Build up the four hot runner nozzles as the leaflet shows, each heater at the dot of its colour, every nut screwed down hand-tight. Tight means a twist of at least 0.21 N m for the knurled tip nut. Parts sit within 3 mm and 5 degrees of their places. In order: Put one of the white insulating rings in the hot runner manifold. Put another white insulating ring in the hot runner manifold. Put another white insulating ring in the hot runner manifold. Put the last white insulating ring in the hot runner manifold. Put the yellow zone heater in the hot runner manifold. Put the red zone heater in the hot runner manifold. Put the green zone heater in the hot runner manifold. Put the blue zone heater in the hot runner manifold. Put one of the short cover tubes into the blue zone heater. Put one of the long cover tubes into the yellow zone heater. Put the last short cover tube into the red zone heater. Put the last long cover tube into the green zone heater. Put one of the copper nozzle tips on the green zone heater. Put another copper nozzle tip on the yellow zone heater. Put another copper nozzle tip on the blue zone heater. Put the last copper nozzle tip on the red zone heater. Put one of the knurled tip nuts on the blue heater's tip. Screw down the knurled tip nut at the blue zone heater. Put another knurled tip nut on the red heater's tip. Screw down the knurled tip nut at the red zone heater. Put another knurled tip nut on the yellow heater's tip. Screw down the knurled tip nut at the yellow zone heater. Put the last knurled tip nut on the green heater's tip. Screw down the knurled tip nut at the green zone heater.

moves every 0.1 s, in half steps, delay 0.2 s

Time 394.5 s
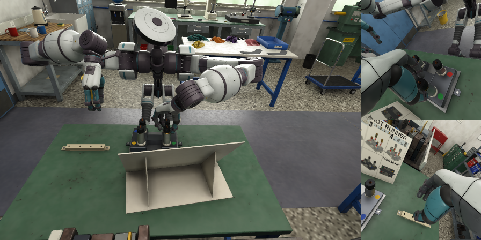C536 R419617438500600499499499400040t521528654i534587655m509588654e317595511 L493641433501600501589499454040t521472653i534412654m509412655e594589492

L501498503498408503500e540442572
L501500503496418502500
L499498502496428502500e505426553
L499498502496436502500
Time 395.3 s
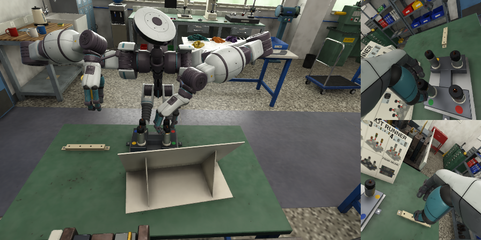C536 R419617438500600499499499400040t521528654i534587655m509588654e317594511 L493641433499600501575500566040t521472653i534412654m509412655e604564515

L500498500498436499500e490508482
L499500502498426499500e487528464
L497500501497416498500e478540444
L497500498498404496500e462554420
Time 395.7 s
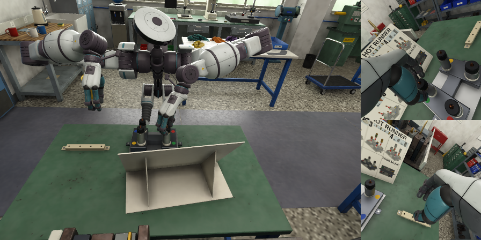C536 R419617438500600499499499400040t521528654i534587655m509588654e317594511 L493641434498600502541499591040t521472653i534412654m509412655e602563515

L497500498499396497500e441570401
L497502498499390497500e422548402
L498502499500390496500e402504419
L497498501500390496500e390462439
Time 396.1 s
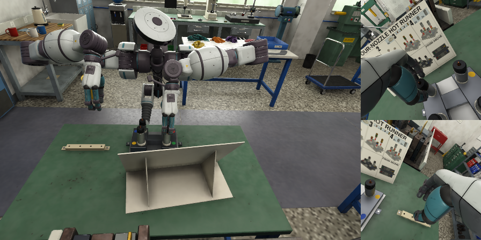C536 R419617438500600499499499400040t521528654i534587655m509588654e317594511 L493641433498600500477499597040t521472653i534412654m509412655e596574501

L497496501500388496500e389460448
L497496501501388494500e392466455
L498500499503390495500e396452471
L499500497502400497500e406438489
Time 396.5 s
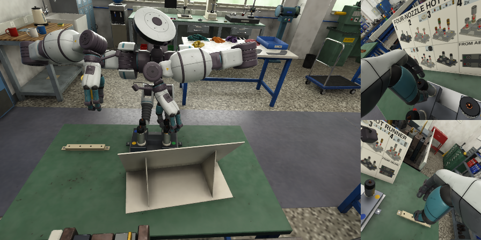C536 R419617438500600499499499400040t521528654i534587655m509588654e317594511 L493641433497600499415498553040t521472653i534412654m509412655e577571488

L501496498502414497500e427448497
L500494500502444497500e452470498
L500496500501476498500
hold
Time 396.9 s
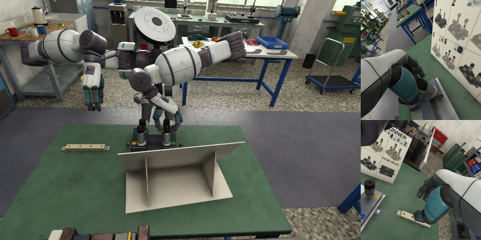C536 R418617438500600499499499400040t521528654i534587655m509588654e317594511 L493641433499600499401499486040t521472653i534412654m509412655e560562485

hold
Lt500499500m500501500
L500502500t500496500i500503500m500505500
L500502500500502500500t500492500i500507500m500508500
